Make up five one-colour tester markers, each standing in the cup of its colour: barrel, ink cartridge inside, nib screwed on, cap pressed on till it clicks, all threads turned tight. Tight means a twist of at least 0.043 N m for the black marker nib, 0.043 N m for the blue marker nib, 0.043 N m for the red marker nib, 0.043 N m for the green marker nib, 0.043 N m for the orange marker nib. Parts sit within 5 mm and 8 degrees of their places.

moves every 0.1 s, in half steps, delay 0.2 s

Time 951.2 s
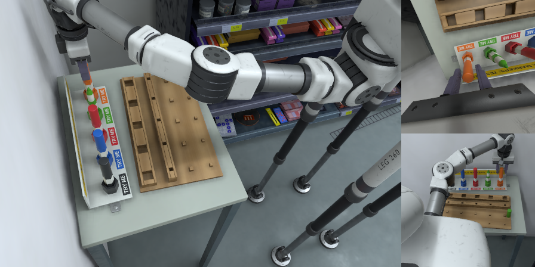C556 R438668405500600500531500405034e515615358

R544420524
R565434533
R581460542
R590486546
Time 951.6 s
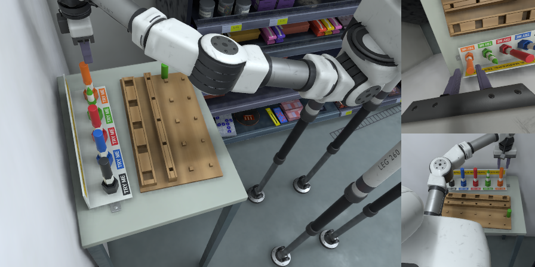C556 R446653409500600500531500405034e518607355

R593508548
R592526547
R588540545
R585550545
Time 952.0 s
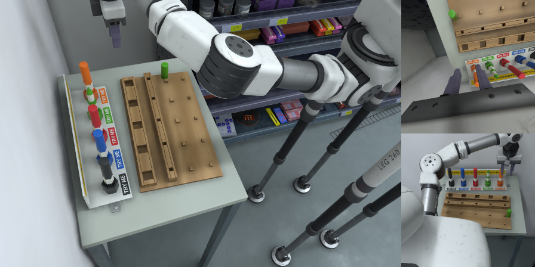C556 R464651418500600499531499405034e522604348

R579560541e501510488
R574570537e497514493
R561578531
R549582525
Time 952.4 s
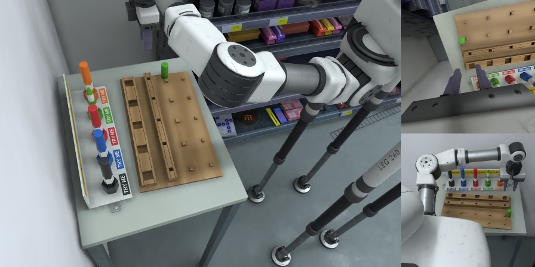C556 R482662427500600499532500405034e522606346

R530572516
R514554508502500501500
R503530502
R500512500
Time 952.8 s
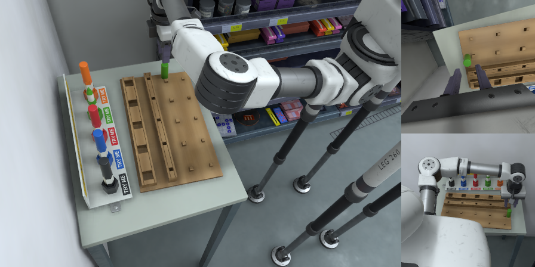C556 R491678431500600500532500405034e520612346

R500504500
hold
hold
hold
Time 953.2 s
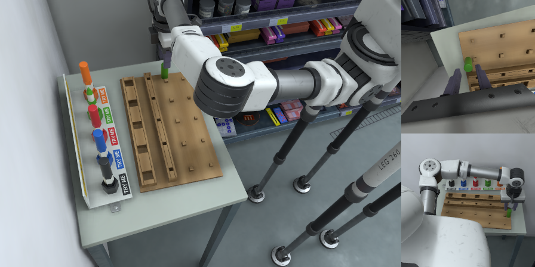C556 R491681431500600500532500405034e520613346

R500508500
R500518500
R500534500
R500544500
R500538500
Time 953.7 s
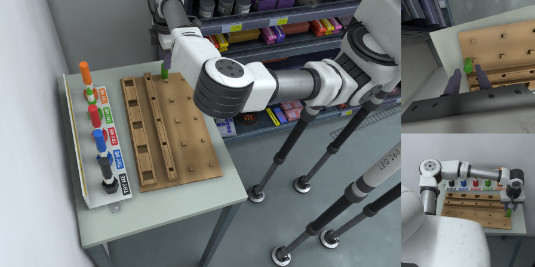C556 R491683431500600500532500405034e519614346

R500526500500500500477
R500514500
hold
R500502500
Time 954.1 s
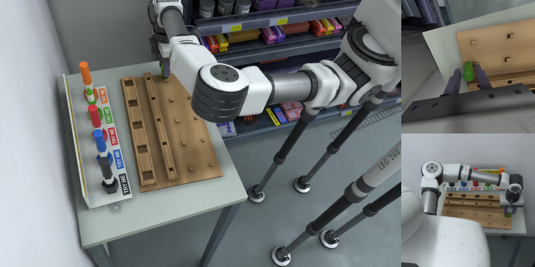C556 R491690431500600500531500405034e519617346

hold
hold
hold
hold
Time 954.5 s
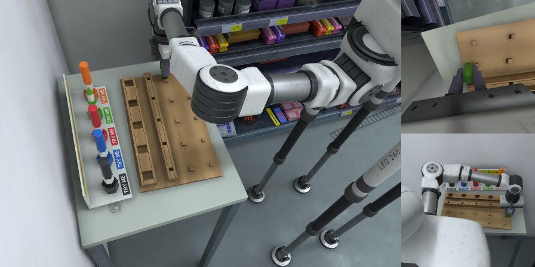C556 R491691431500600500532500405021e519618346

hold
R498482499
R493464495
R476442478
R458428458
R444426444
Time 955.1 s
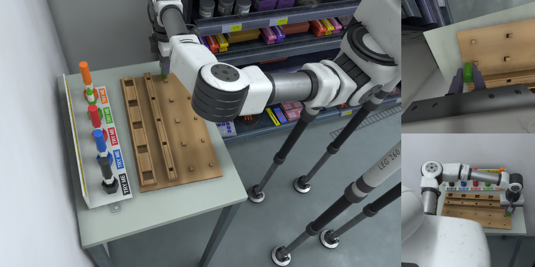C556 R490686431500600500531500405021e520614345

R436432438
R430440433
R429444431
R426448428
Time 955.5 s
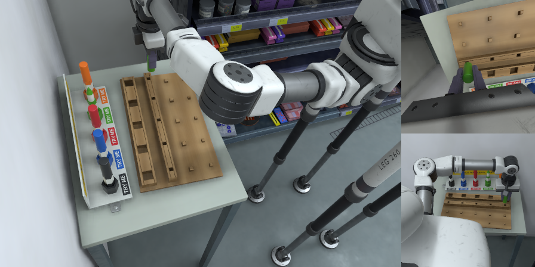C556 R478671419500600500532500405021e523609340

R426450428
R424454427
R424460427
R426466428
